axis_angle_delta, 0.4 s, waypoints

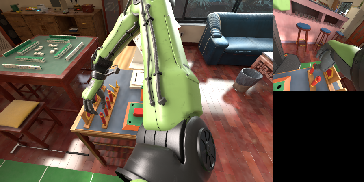R 380 -269 162, -24 14 -96, 21 97 10, 27, tips 15 25 125, 24 67 126, 6 68 125, -10 40 67. Base. Head -62 46. Camera 73 -71 607, 34 -61 -72, -88 -48 -1

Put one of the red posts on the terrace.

position: -0.1 0.1 -7.4; rotation: -0.63 -0.66 -0.41 11.5; gripper: 2.6; thumb: 0.0 0.0 0.0; index: 0.0 0.0 0.0; middle: 0.0 -0.1 0.0; ring: 0.1 0.0 -0.1
